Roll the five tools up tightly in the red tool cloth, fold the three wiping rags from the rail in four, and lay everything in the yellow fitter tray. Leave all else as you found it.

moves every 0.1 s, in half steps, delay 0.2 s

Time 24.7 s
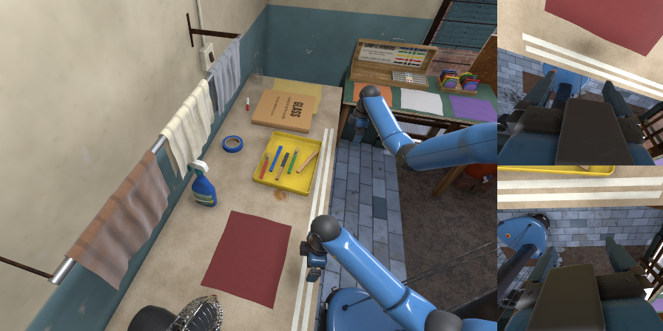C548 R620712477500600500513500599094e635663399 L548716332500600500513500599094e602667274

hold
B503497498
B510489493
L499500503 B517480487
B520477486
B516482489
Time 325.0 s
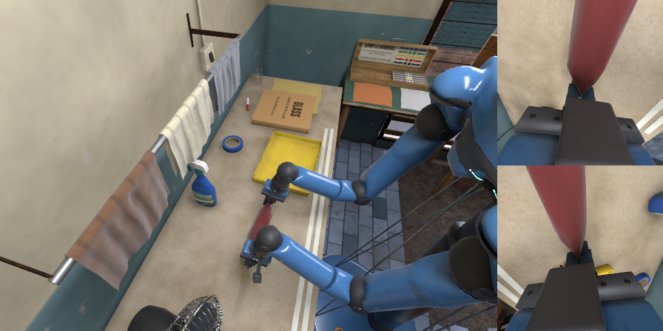C548 R517736404474596508408472528007e607711399 L498736341474596508592527472008e581711307

B500497500
B500497500
B500497500
hold
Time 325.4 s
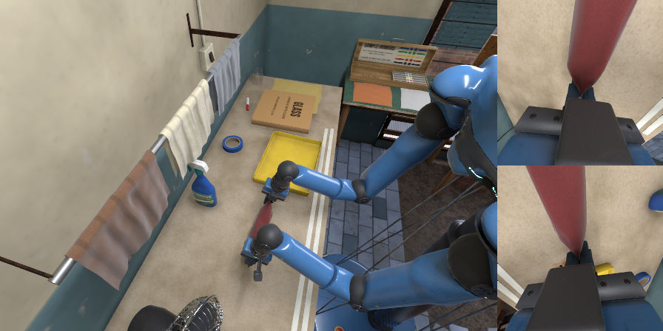C548 R518736405474596508408472528007e607711400 L498736342474596508592527472008e581711308

B500499500
B500498500
hold
hold
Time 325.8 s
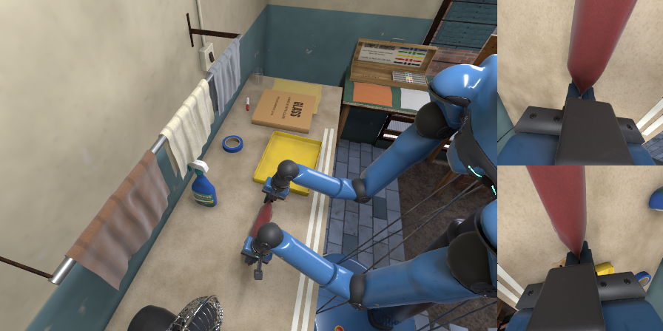C548 R518736406474596508408472528007e607711401 L498736343474596508592527472008e581711309

hold
hold
B500499500
hold
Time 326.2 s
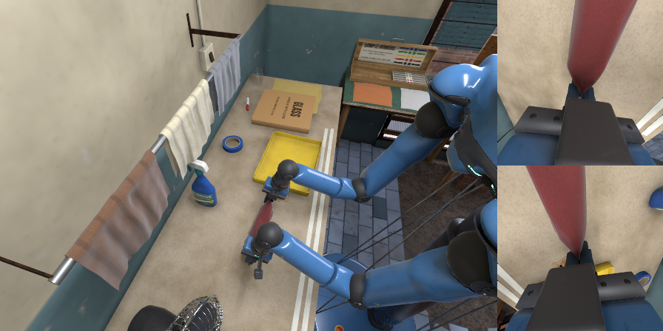C548 R518736406474596508408472528007e607711401 L498736343474596508592527472008e581711309

B500499500
B500498500
hold
B500498500
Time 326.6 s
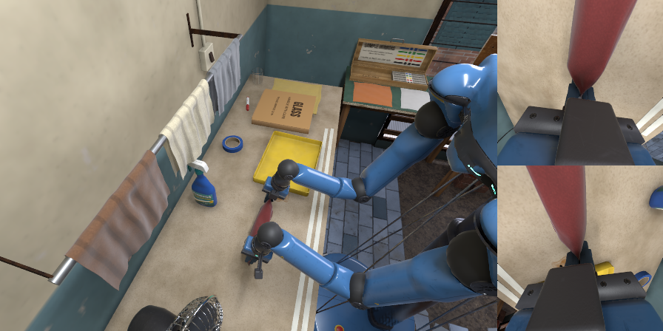C548 R518736407474596508408472528007e607711402 L498736344474596508592527472008e581711310

B499497500
B499497500
B500497500
B500496500
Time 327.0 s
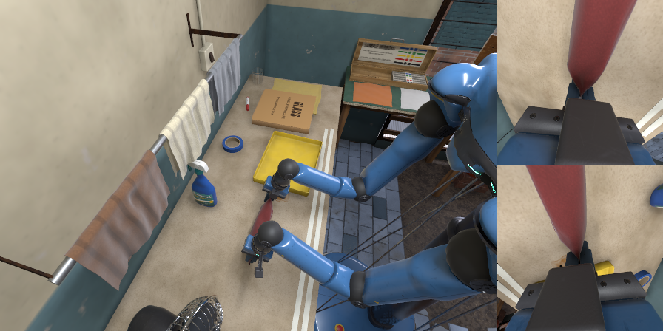C548 R519736408474596508408472528007e608711403 L499736345474596508592527472008e582711311

B500496501
B500496500
B500496500
B500495500
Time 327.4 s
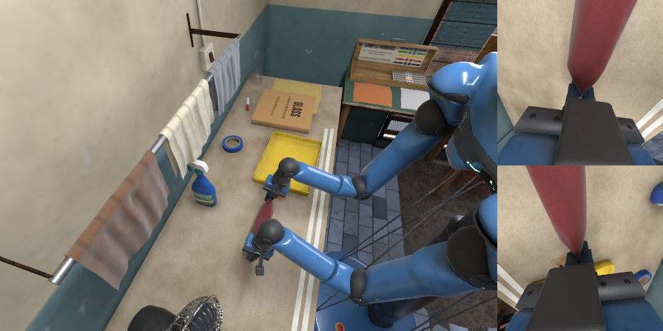C548 R519736409474596508408472528007e608711404 L499736347474596508592527472008e582711312

B500495500
B500495500
B499495500
B499495500
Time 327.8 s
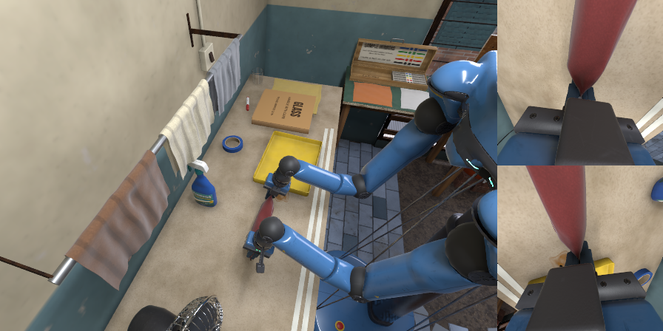C548 R520736411474596508408472528007e609711406 L500736349474596508592527472008e583711314

B500495500
B500495500
B500495500
B500495500
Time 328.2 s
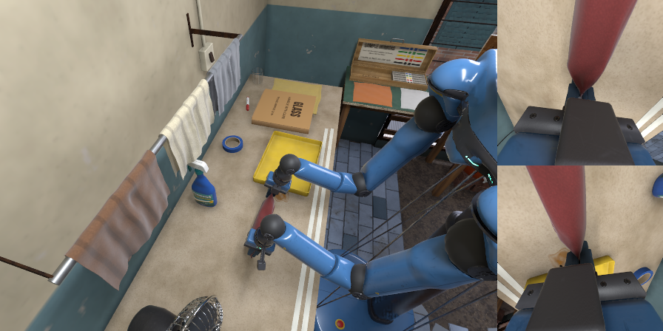C548 R520736414474596508408472528007e610711409 L501736351474596508592527472008e584711317

B500494500
B499494501
B500495501
B500496500
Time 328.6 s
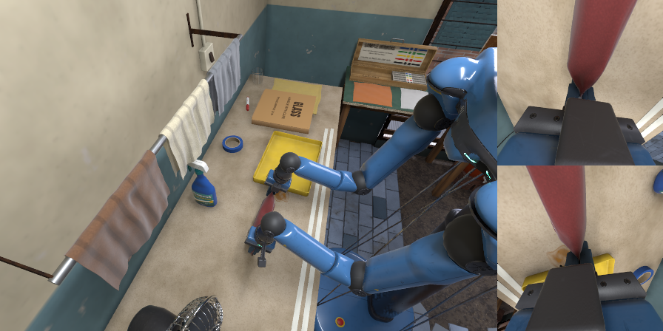C548 R521736416474596508408472528007e610711411 L501736353474596508592527472008e585711319

B500495500
B499495500
B500495500
B500496500
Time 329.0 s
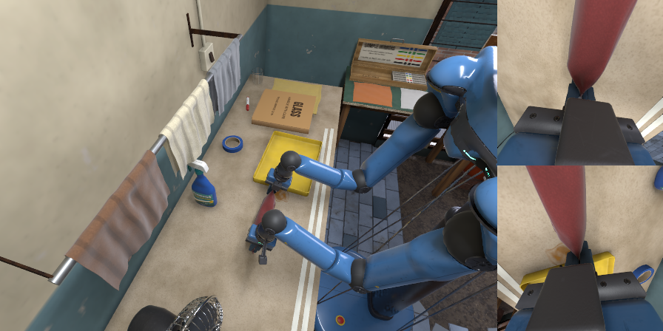C548 R521736417474596508408472528007e611711412 L502736354474596508592527472008e585711320

B500496500
B499496500
B500497500
B500497500
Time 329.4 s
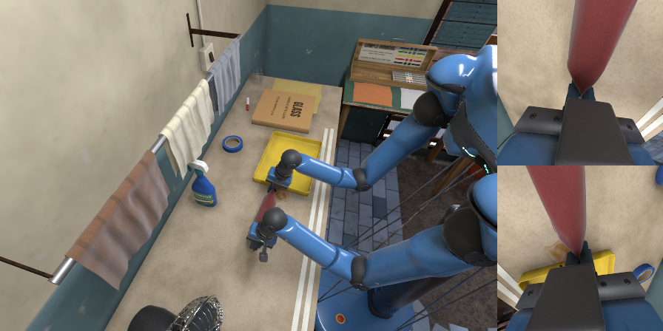C548 R522736420474596508408472528007e612711415 L503736357474596508592527472008e586711323

B500497500
B500497500
hold
B500498500
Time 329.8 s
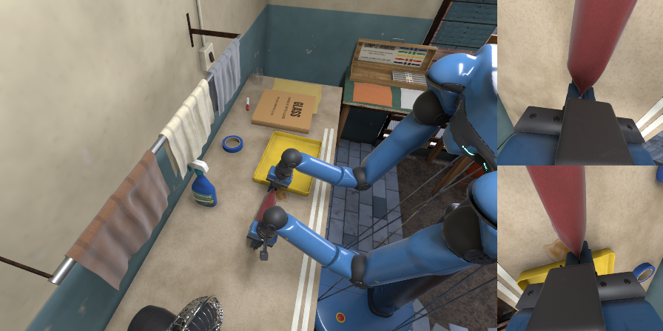C548 R523736421474596508408472528007e612711416 L503736358474596508592527472008e586711324

hold
hold
hold
B500499500
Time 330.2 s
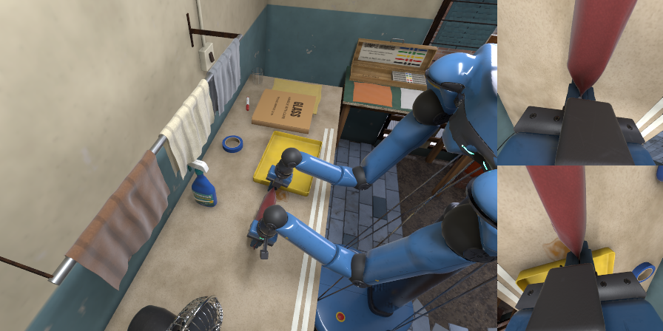C548 R523736421474596508408472528007e612711416 L503736358474596508592527472008e586711324

hold
hold
hold
B500499500
B500498500
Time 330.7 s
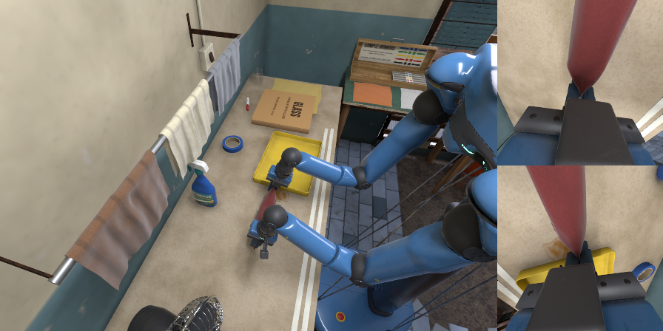C548 R523736422474596508408472528007e612711417 L503736359474596508592527472008e586711325

B499497500
hold
B500497500
B500497500
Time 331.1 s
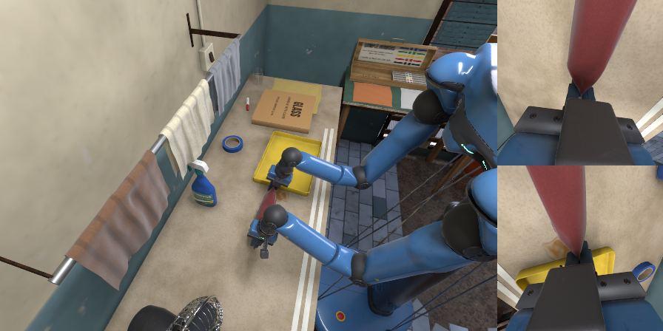C548 R523736422474596508408472528007e613711418 L504736359474596508592527472008e587711325

B500496500
B500497500
B500496500
B500496500
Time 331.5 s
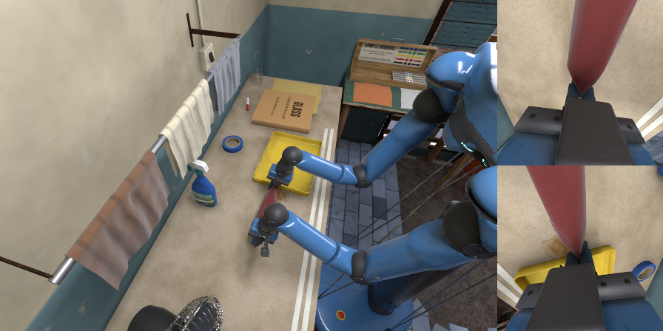C548 R524736424474596508408472528007e613711419 L504736361474596508592527472008e587711327

B500495500
B500495500
B500495501
B499495501
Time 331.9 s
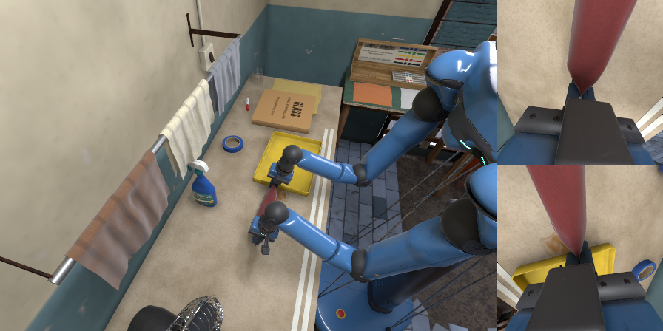C548 R524736425474596508408472528007e613711421 L505736363474596508592527472008e588711329

B499495500
B500495500
B500495500
B500495500
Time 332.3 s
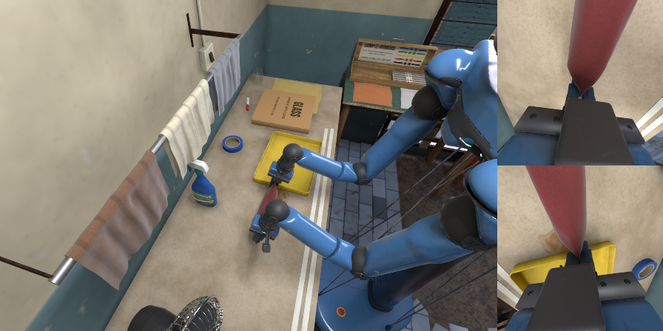C548 R525736427474596508408472528007e614711423 L505736364474596508592527472008e588711331

B500495500
B500495500
B499494500
B499494500
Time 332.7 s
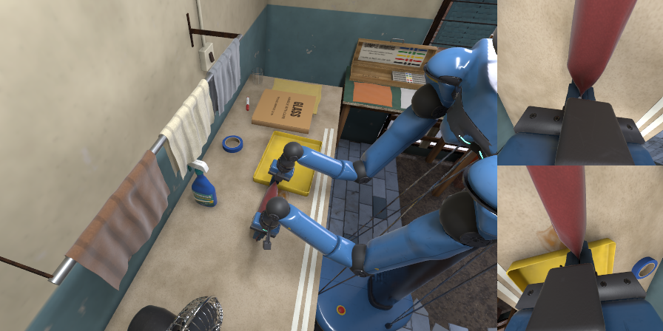C548 R525736430474596508408472528007e615711425 L506736367474596508592527472008e589711333

B500495500
B500496500
B500495500
B500495500
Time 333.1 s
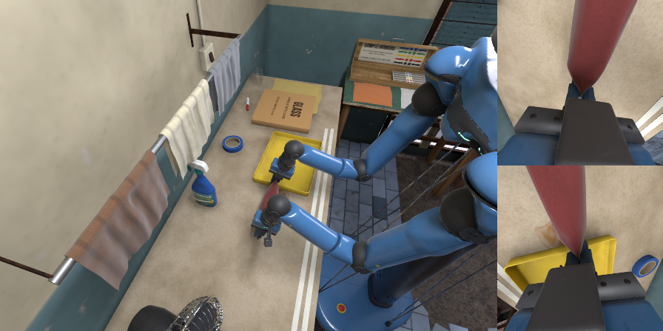C548 R526736432473596508408472528007e616711427 L507736369474596508592527472008e590711335

B500496500
B500496500
B500496500
B499496500
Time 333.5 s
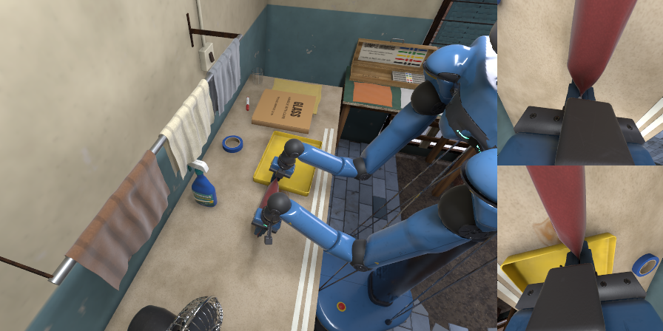C548 R527736434474596508408472528007e616711429 L507736371474596508592527472008e590711337

B499497500
B500497500
B500497500
B500497500
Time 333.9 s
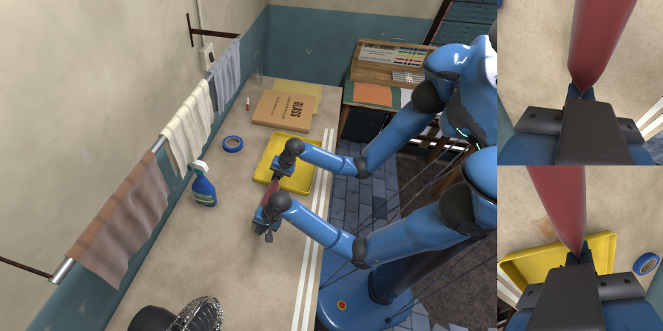C548 R527736435473596508408472528007e617711431 L508736372474596508592527472008e591711339

hold
B500498500
hold
hold
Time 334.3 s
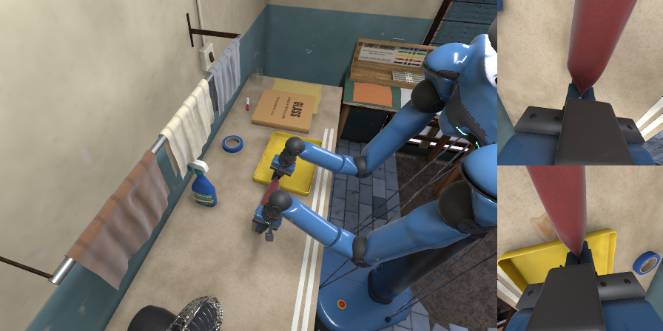C548 R528736436474596508408472528007e617711432 L508736373474596507592527472008e591711340

hold
hold
B500499500
hold
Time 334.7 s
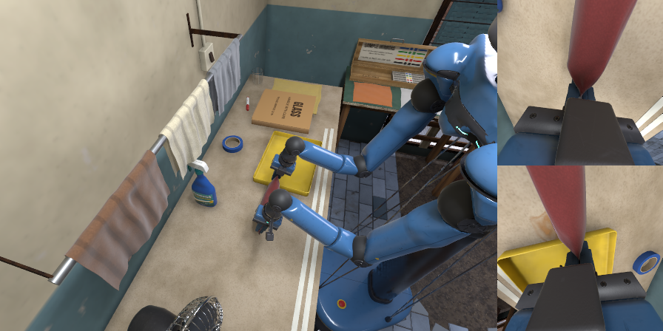C548 R528736436474596508408472528007e617711432 L508736374474596508592527472008e591711340

hold
B500499500
B500498500
B500497501
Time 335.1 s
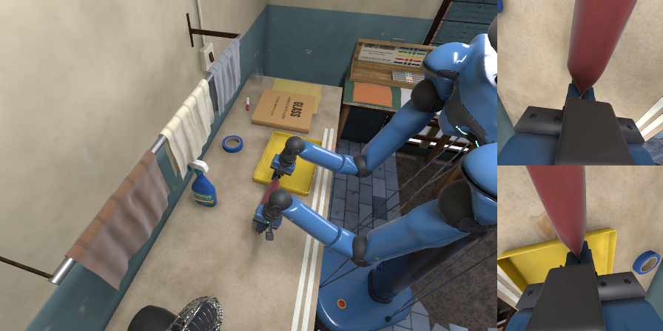C548 R528736437474596508408472528007e617711432 L508736374474596508592527472008e591711340

B500497500
B500497500
B500497500
B500497500
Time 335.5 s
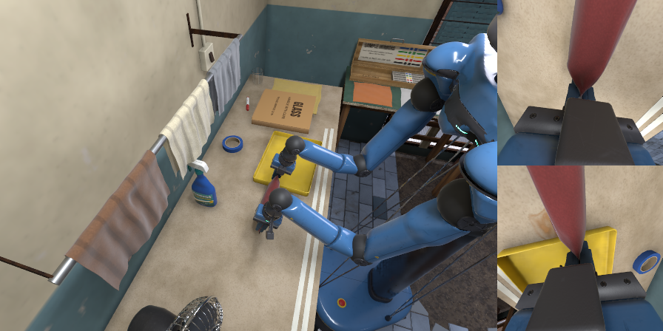C548 R528736438474596508408472528007e617711433 L509736375474596508592527472008e592711341

B500497500
B500496500
B499495500
B499495500
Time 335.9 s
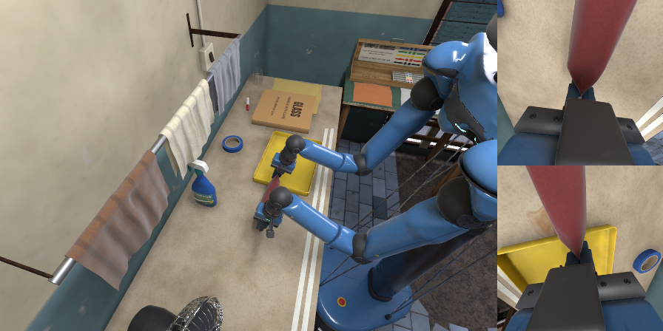C548 R528736439474596508408472528007e618711435 L509736376474596508592527472008e592711343

B500496500
B500495500
B500495500
B500495501
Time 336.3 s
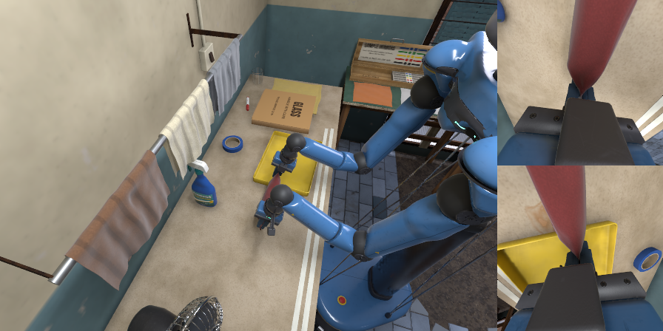C548 R529736442473596508408472528007e619711437 L510736379474596508592527472008e593711345

B500495500
B499495500
B500495500
B500494500
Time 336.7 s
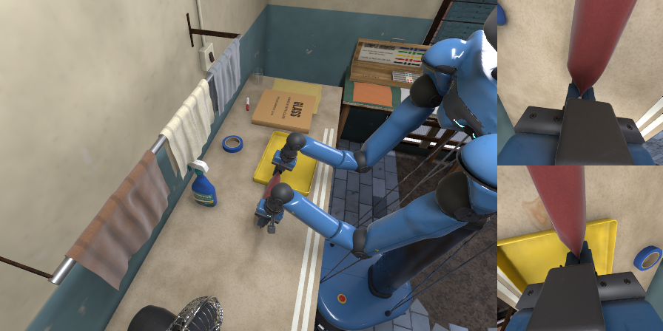C548 R530736444474596508408472528007e619711439 L510736381474596508592527473008e594711347

B500494500
B499495500
B500495500
B500495500
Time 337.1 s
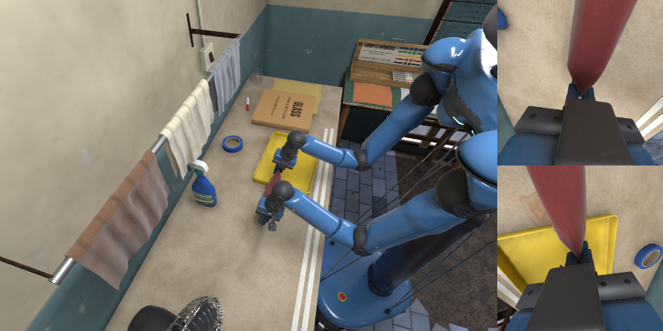C548 R531736446474596508408472528007e620711441 L511736383474596507592527473008e594711349

B500495500
B499495500
B500495501
B500496500
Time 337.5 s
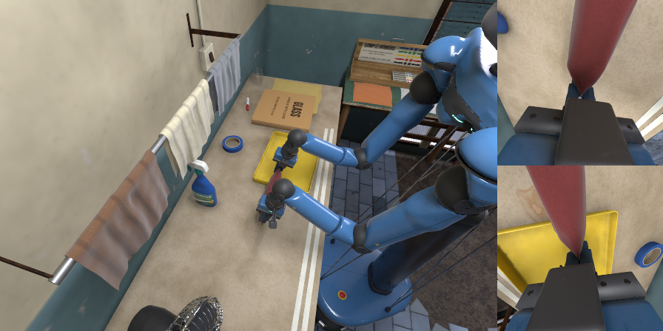C548 R531736448474596508408472528007e621711444 L512736385474596508592527473008e595711351

B500496500
B500496500
B500496500
B499497500
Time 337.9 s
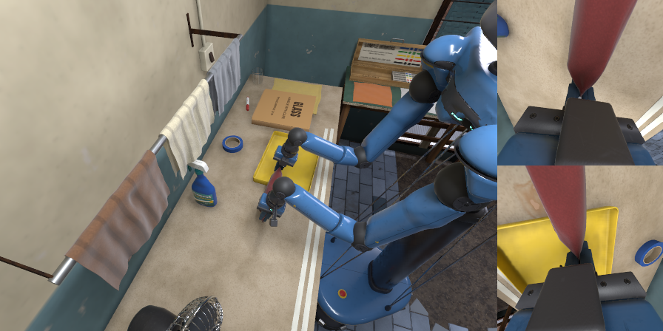C548 R532736450473596508408472527007e621711445 L512736387474596508592527473008e596711353

B499497500
B500497500
hold
B500499500
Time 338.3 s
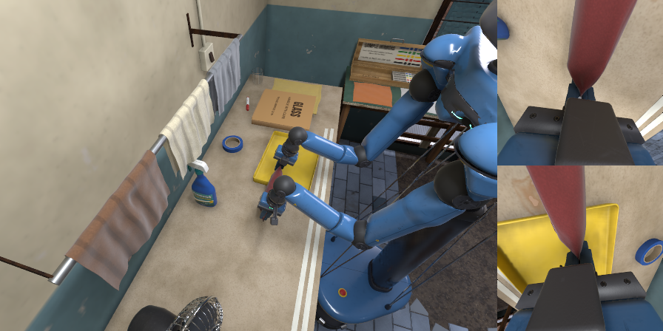C548 R532736451473596508408472527007e622711447 L513736388474596508592527473008e596711354

B500498500
hold
hold
hold
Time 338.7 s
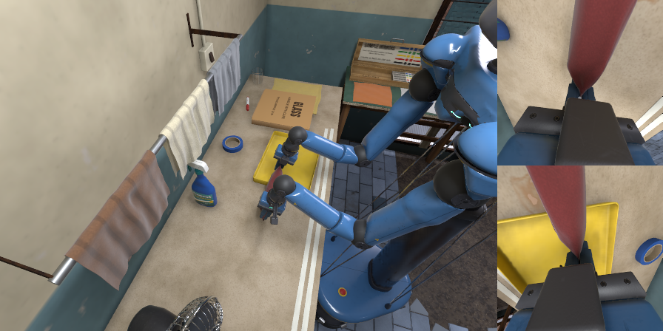C548 R532736452474596508408472527007e622711447 L513736389474596508592527473008e596711355

hold
B500499500
B500498500
B500497500
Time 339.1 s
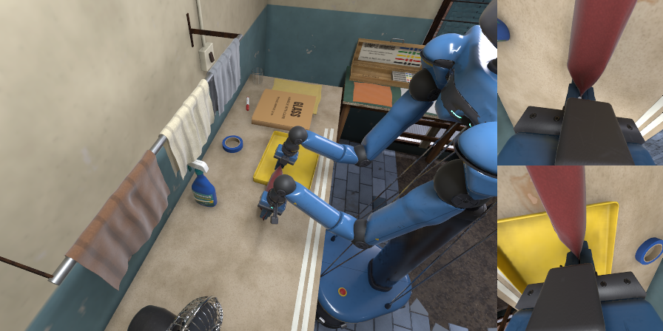C548 R532736452474596508408472527007e622711447 L513736389474596508592527473008e596711355

B500496500
B500496500
B500496500
B499495500
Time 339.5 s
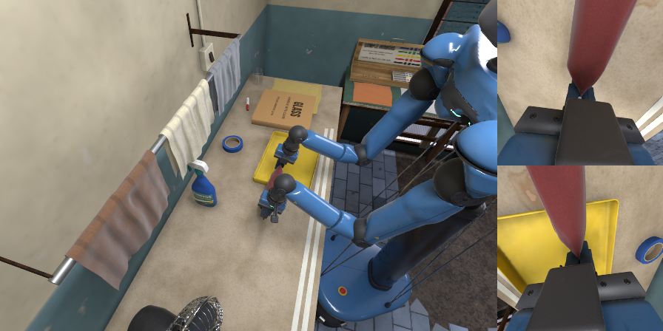C548 R533736453473596508408472527007e622711449 L514736390474596507592527473008e597711357

B499495500
B500495500
B500496500
B500496501
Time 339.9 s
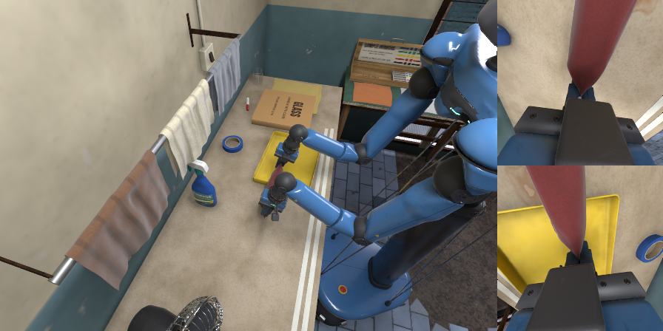C548 R534736455473596508408472527007e623711451 L514736392474596508592527473008e597711359

B500497500
B500498500
hold
hold
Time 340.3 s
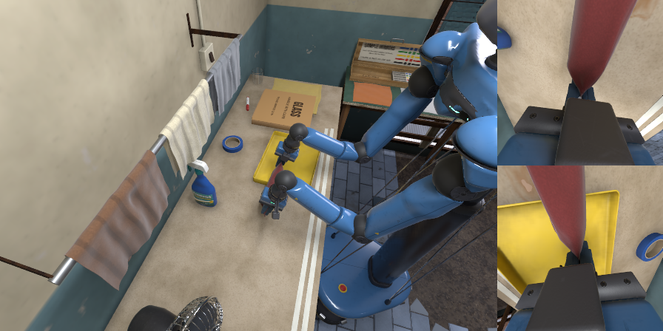C548 R534736457474596508408472527007e623711452 L515736394474596507592527473008e598711360

hold
hold
hold
hold
hold
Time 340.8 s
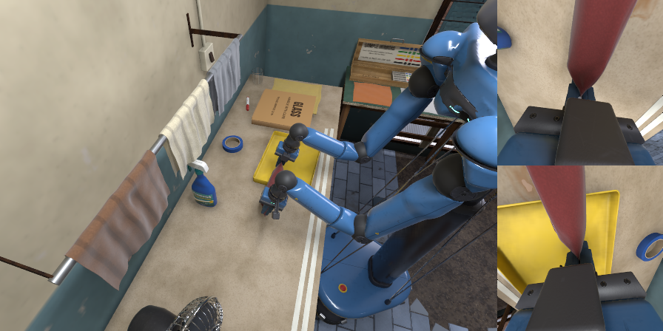C548 R534736456473596508408472527007e623711452 L515736393474596507592527473008e598711360

hold
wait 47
R501498508501500502500 L501498508501500502500
R502498518502500506500 L500498519502500506500
R502496531503502509500 L500496532504502511500
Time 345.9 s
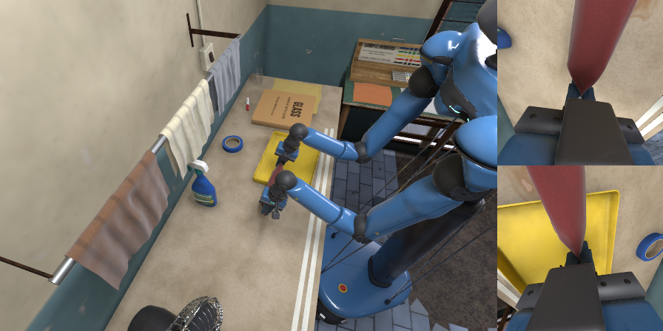C548 R534736457473596508408472527007e623711452 L515736394473596508592528473008e598711360

R502496544505502513500 L499494545505502515500
R503494556504502518500 L498494556506502517500
R503494563505502520500 L499496564507502519500
R501496565507502521500 L498496568507502521500
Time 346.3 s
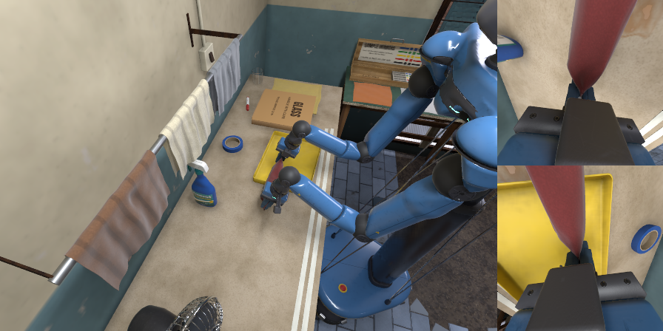C548 R534735466464593511412462528007e629712454 L514735404464593511588538473008e601711362

R502496567507502521500 L498494568507504521500
R501496565507504519500 L498496566507504519500
R502498561506504517500 L498498562507502519500
R504500560506502517500 L498498562507502519500
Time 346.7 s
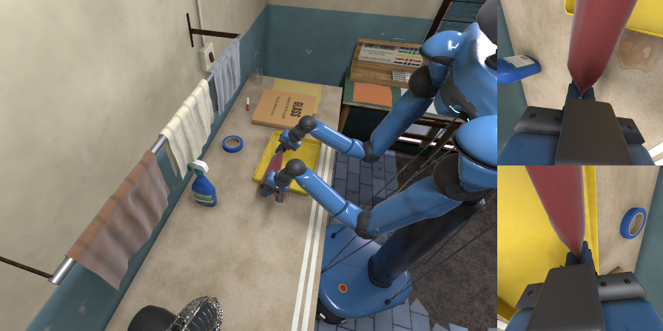C548 R534735481451586516419448527007e636714456 L514735419451586516581552473008e603711364

R502500561507502519500 L500500561508502516500
R503504563507502519500 L500502566508502516500
R504506566507502519500 L498506568507502519500
R505508568506502517500 L500508568507502519500
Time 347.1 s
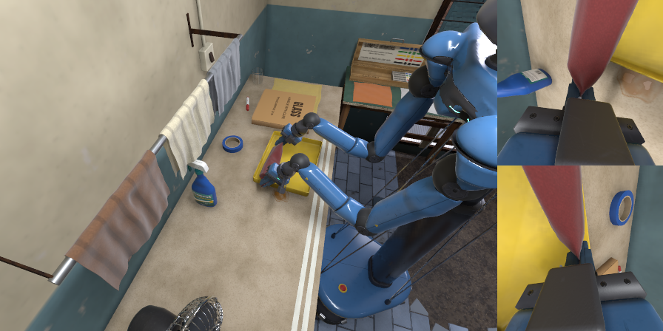C548 R535735495440577520427437526007e641715457 L513735433440577521573563475008e604711368

R505508564508502516500 L500508566506504517500
R504506556507502514500 L499506559505504515500
R504506547505502513500 L500506549506502513500
R502504535503502509500 L501504534505500509500
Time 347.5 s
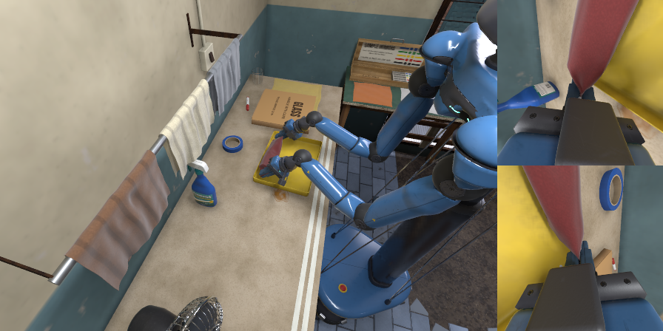C548 R536737509432569525435427523007e644715457 L513737448431568525564573476008e605710373

R502502523502502506500 L502502523502500506500
R501500510 L500500511
hold
hold
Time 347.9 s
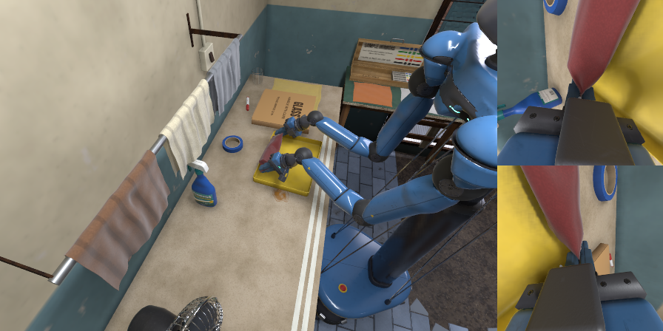C548 R536738515428565526439424523007e645715457 L513738453428564526560576478008e604709375

hold
hold
hold
hold
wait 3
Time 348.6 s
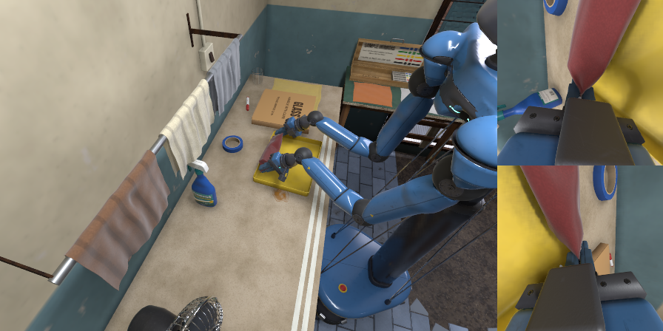C548 R536738515429565527439424523007e645715457 L513738453428565526561576478008e604709375

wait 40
R500504500 L502504499
R502510499 L502512499
R504518499 L503520497
R504522499 L503522497
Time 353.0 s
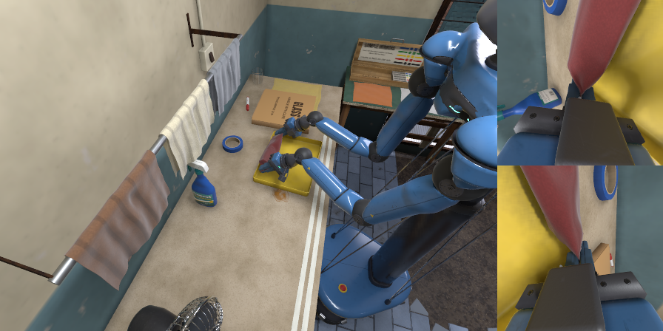C548 R536740515429565526439424523007e645715457 L513739453428565526561576478008e604709375

R504522499 L504522499
R504522499 L504522499
R504520499 L504520501
R501516497 L504514501
